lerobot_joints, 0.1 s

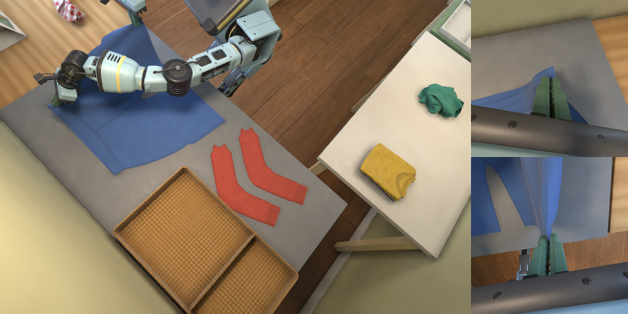R joints 147 22 -80 107 -64 100 -106, 409 -50 213, 0 1 -100, 26 -97 -1, 4. L joints 129 8 -88 48 73 -60 29, 797 63 120, 61 -16 -77, -26 -97 -1, 3. Torso joints 289. Base. Camera 666 783 1041, -30 -21 -93, -81 57 14
{"right_j1.pos": 146.7, "right_j2.pos": 22.3, "right_j3.pos": -79.9, "right_j4.pos": 106.9, "right_j5.pos": -64.3, "right_j6.pos": 100.3, "right_j7.pos": -106.2, "right_grip.pos": 4, "left_j1.pos": 129.1, "left_j2.pos": 8.0, "left_j3.pos": -87.8, "left_j4.pos": 47.8, "left_j5.pos": 73.0, "left_j6.pos": -60.1, "left_j7.pos": 28.8, "left_grip.pos": 3, "t1.pos": 289.4, "forward.pos": 0.0, "left.pos": 0.0, "turn_left.pos": 0.0}

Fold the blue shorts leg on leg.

{"right_j1.pos": 146.7, "right_j2.pos": 22.3, "right_j3.pos": -79.9, "right_j4.pos": 106.9, "right_j5.pos": -64.3, "right_j6.pos": 100.3, "right_j7.pos": -106.2, "right_grip.pos": 0, "left_j1.pos": 129.1, "left_j2.pos": 8.0, "left_j3.pos": -87.8, "left_j4.pos": 47.8, "left_j5.pos": 72.9, "left_j6.pos": -60.1, "left_j7.pos": 28.8, "left_grip.pos": 1, "t1.pos": 289.4, "forward.pos": 0.0, "left.pos": 0.0, "turn_left.pos": 0.0}
